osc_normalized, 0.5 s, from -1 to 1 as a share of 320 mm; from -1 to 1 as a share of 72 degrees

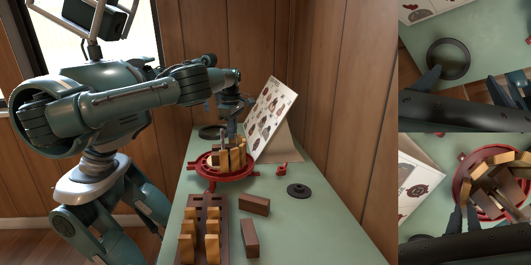R 381 188 135, 1 0 -100, -34 -94 0, 11. L 258 450 169, 1 -1 -100, -35 -94 0, 91. Base. Camera 487 -607 480, -26 89 -38, 97 24 -10

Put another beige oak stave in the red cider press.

[0.000, 0.000, 0.000, 0.000, 0.000, 0.000, 0.61, 0.000, 0.000, 0.000, 0.000, 0.000, 0.000, -0.66, 0.000, 0.000, 0.000]
